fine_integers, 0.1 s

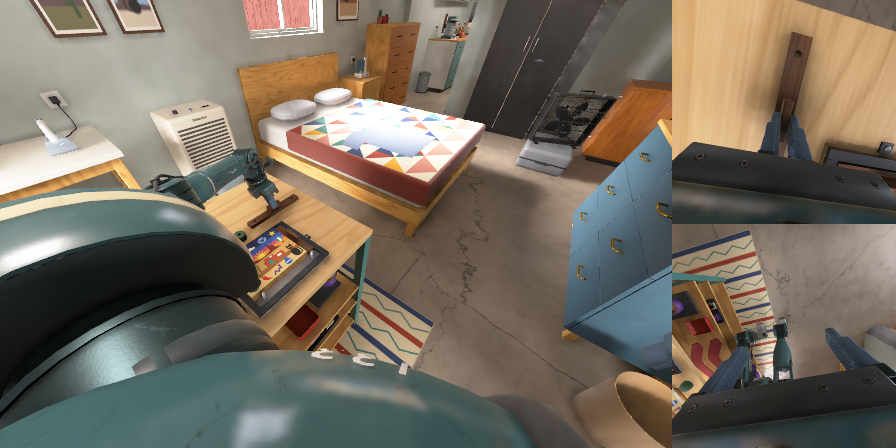R 356 -216 319, 0 0 -100, 0 -100 0, 110. L 451 659 41, 24 0 -97, 0 -100 0, 11. Base. Head 39 44. Camera 93 52 572, 56 46 -69, 64 -77 0
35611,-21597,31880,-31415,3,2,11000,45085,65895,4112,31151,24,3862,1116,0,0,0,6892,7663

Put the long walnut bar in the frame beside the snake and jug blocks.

35609,-21602,31881,-31414,3,2,11000,45148,65817,5212,31154,27,3869,2,-2,0,0,6886,7663
